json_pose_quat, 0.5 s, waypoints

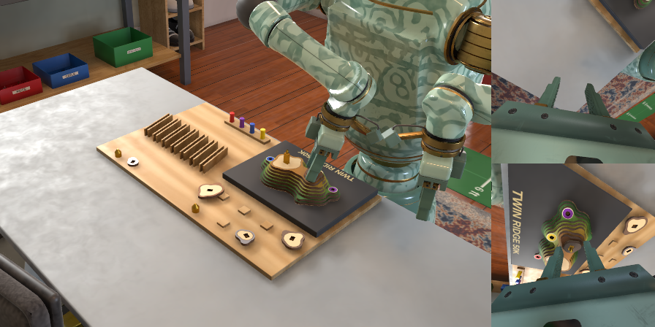R 430 102 93, 18 -19 -96, 72 70 0, 40. L 398 353 144, 0 0 -100, -86 -52 0, 48. Base. Camera 1153 758 755, -53 -64 -56, -78 62 3
{"right": {"position": [0.430, 0.102, 0.093], "rotation": [0.123, 0.387, 0.912, -0.054], "gripper": 0.040}, "left": {"position": [0.398, 0.353, 0.144], "rotation": [0.001, 0.870, -0.492, 0.000], "gripper": 0.048}, "base": [0.000, 0.000, 0.000]}

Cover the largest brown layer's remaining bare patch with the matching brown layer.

{"right": {"position": [0.435, 0.098, 0.107], "rotation": [0.123, 0.386, 0.912, -0.057]}, "left": {"position": [0.397, 0.353, 0.145], "rotation": [-0.001, 0.870, -0.493, 0.003]}, "base": [0.000, 0.000, 0.001]}
